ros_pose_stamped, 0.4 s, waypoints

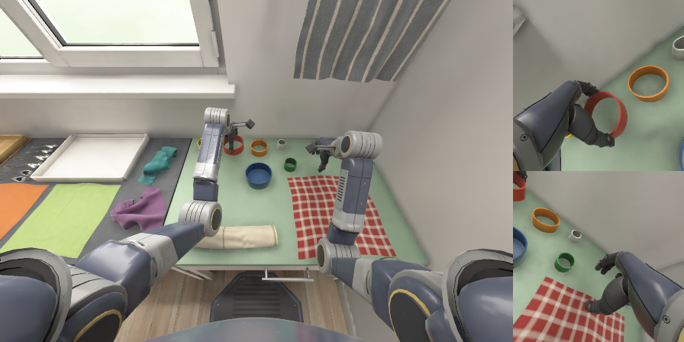R 530 -231 932, 6 0 -100, 100 0 6, 65, tips 14 7 124, 24 87 126, 6 87 126, -10 40 66, -22 39 60. L 678 107 882, 0 1 -100, -100 2 0, 91, tips 14 5 124, 24 -101 125, 6 -101 125, -10 -42 56, -22 -42 51. Base. Head 0 53. Camera 109 0 1419, 60 0 -80, 0 -100 0
right_pose: {position: {x: 0.5302, y: -0.2308, z: 0.9315}, orientation: {x: 0.705, y: 0.708, z: 0.022, w: 0.024}}
right_gripper: {position: 0.0654}
right_thumb: {thumb_x: 0.0145, thumb_y: 0.0069, thumb_z: 0.1244}
right_index: {index_x: 0.0241, index_y: 0.0873, index_z: 0.1256}
right_middle: {middle_x: 0.0061, middle_y: 0.0874, middle_z: 0.1255}
right_ring: {ring_x: -0.0096, ring_y: 0.0397, ring_z: 0.0662}
right_little: {little_x: -0.0215, little_y: 0.0388, little_z: 0.0596}
left_pose: {position: {x: 0.6776, y: 0.1069, z: 0.8822}, orientation: {x: -0.698, y: 0.716, z: 0.001, w: 0.003}}
left_gripper: {position: 0.0910}
left_thumb: {thumb_x: 0.0145, thumb_y: 0.0051, thumb_z: 0.1240}
left_index: {index_x: 0.0241, index_y: -0.1006, index_z: 0.1248}
left_middle: {middle_x: 0.0064, middle_y: -0.1013, middle_z: 0.1253}
left_ring: {ring_x: -0.0103, ring_y: -0.0423, ring_z: 0.0559}
left_little: {little_x: -0.0220, little_y: -0.0419, little_z: 0.0508}
base: {forward: 0.0000, left: 0.0000, turn_left: 0.000}
head: {pan: 0.002, tilt: 0.919}

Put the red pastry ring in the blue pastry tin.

right_pose: {position: {x: 0.5302, y: -0.2310, z: 0.9315}, orientation: {x: 0.706, y: 0.708, z: 0.023, w: 0.024}}
right_gripper: {position: 0.0655}
right_thumb: {thumb_x: 0.0146, thumb_y: 0.0067, thumb_z: 0.1244}
right_index: {index_x: 0.0240, index_y: 0.0875, index_z: 0.1256}
right_middle: {middle_x: 0.0060, middle_y: 0.0876, middle_z: 0.1256}
right_ring: {ring_x: -0.0097, ring_y: 0.0397, ring_z: 0.0664}
right_little: {little_x: -0.0213, little_y: 0.0388, little_z: 0.0596}
left_pose: {position: {x: 0.5667, y: 0.0182, z: 0.8937}, orientation: {x: -0.646, y: 0.763, z: 0.003, w: 0.002}}
left_gripper: {position: 0.0760}
left_thumb: {thumb_x: 0.0159, thumb_y: -0.0161, thumb_z: 0.1252}
left_index: {index_x: 0.0230, index_y: -0.0880, index_z: 0.1268}
left_middle: {middle_x: 0.0065, middle_y: -0.0934, middle_z: 0.1256}
left_ring: {ring_x: -0.0106, ring_y: -0.0425, ring_z: 0.0557}
left_little: {little_x: -0.0213, little_y: -0.0411, little_z: 0.0514}
